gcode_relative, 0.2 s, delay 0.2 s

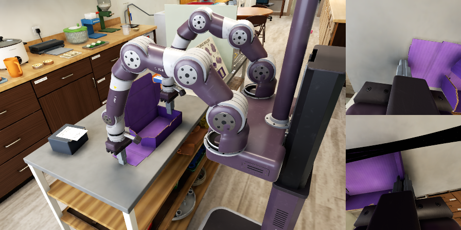R 458 -106 54, -1 -1 -100, 0 -100 1, 8. L 460 266 13, 0 1 -100, 0 -100 -1, 0. Base. Camera -114 739 673, 47 -70 -53, -85 -53 -5

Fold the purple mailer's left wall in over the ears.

T1 G91 G1 X-0.4 Y-0.1 Z0.2 A0.0 B0.0 C0.0 S0.0
T2 G91 G1 X-0.2 Y-5.6 Z17.8 A-5.0 B-0.1 C0.0 S5.0
